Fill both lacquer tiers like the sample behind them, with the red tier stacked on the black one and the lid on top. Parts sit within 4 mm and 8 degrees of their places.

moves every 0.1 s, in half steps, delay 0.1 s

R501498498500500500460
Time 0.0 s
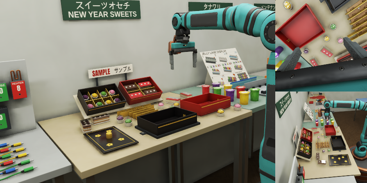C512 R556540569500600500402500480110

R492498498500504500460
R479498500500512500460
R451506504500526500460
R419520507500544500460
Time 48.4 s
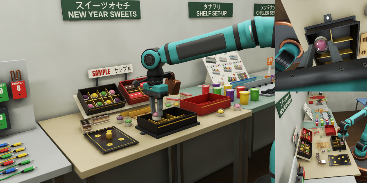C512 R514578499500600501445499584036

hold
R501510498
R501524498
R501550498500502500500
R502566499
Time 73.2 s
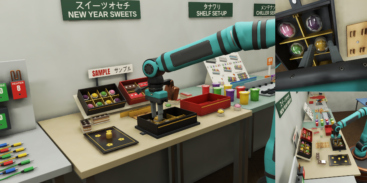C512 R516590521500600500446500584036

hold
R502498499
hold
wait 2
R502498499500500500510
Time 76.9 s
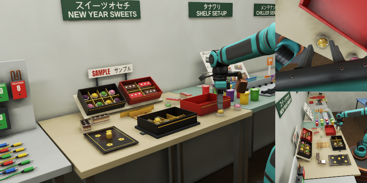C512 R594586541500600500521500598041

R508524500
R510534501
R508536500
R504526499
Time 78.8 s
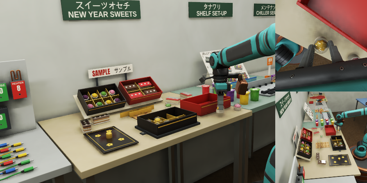C512 R594586541500600500519500598036

R381414443500454500500
R359442433499444502500
R348468427499440502500
R345488424499440502500
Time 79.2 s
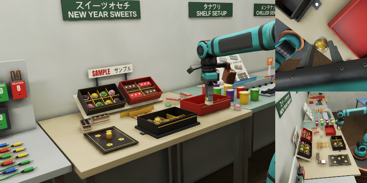C512 R576574533501600501495499600036

R345496424499440502500
R347502425499440504500
R355508427497442503500
R379518439498452501500
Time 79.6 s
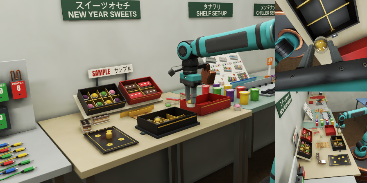C512 R552573521501600501464499593036

R407528453498464501500
R442526470499478502500
hold
hold
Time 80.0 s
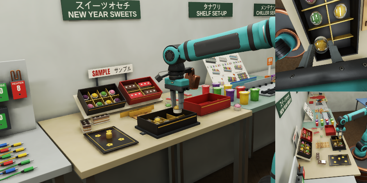C512 R538577514500600500446500584036

hold
R501500498
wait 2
R501512498
R501526498
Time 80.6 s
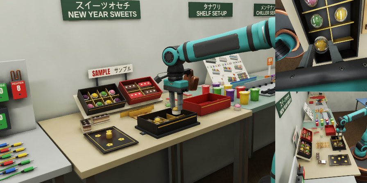C512 R537577514500600500446500584036

R501550498
R502566501
R502568499
R502556499
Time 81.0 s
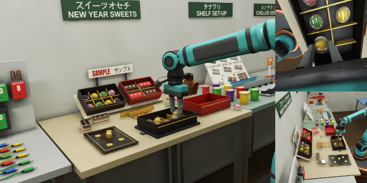C512 R537585514500600500446500584036

R501534498
R501516498
hold
hold
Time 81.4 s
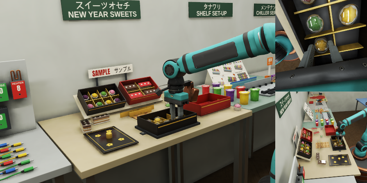C512 R537591514500600500446500584036

hold
R501498498500500500510
R501498498500500500505
hold
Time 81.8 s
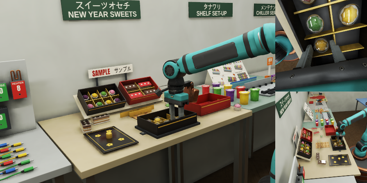C512 R537591514500600500446500584045

hold
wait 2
R500482500
R500466500
R501444498
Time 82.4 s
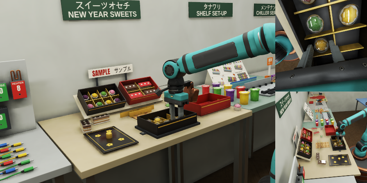C512 R537591514500600500446500584041

R502432501
R502440515
R501460538
R498482575
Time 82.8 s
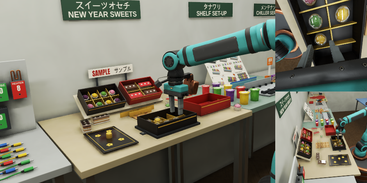C512 R537581515500600500446500584041

R499494608
R498496637
R498498652
R498498660
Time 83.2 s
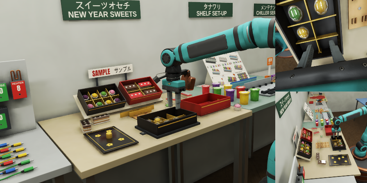C512 R537580535500600500446500584041

R499498665
R498498666
R501500665
R499510656
